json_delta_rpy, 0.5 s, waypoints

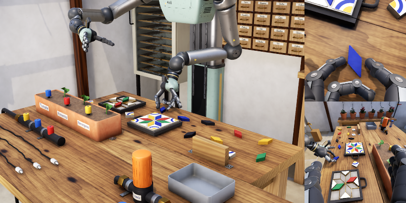R 552 -142 316, 6 95 -31, 100 -4 7, 126, tips 0 -75 145, 23 74 147, 0 74 147, -23 74 147. L 402 159 23, 57 14 -81, 24 -97 0, 36, tips 0 28 145, 23 -103 128, 0 -26 146, -23 22 98. Base. Camera 1635 1422 646, -64 -70 -32, -73 68 -2

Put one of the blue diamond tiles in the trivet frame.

{"right": {"position": {"x": 0.1, "y": 0.3, "z": 0.0}, "rotation": {"roll": -0.1, "pitch": -0.1, "yaw": 0.0}}, "left": {"position": {"x": -0.4, "y": -0.2, "z": -2.3}, "rotation": {"roll": 0.2, "pitch": -0.1, "yaw": -0.7}, "grip": 0.15, "thumb": {"thumb_x": 0.0, "thumb_y": -9.0, "thumb_z": 0.0}, "index": {"index_x": 0.0, "index_y": 0.6, "index_z": 1.4}, "middle": {"middle_x": 0.0, "middle_y": 8.0, "middle_z": 0.0}, "ring": {"ring_x": 0.0, "ring_y": 0.0, "ring_z": 0.3}}, "base": {"forward": -0.5, "left": 0.6, "turn_left": 0.0}}
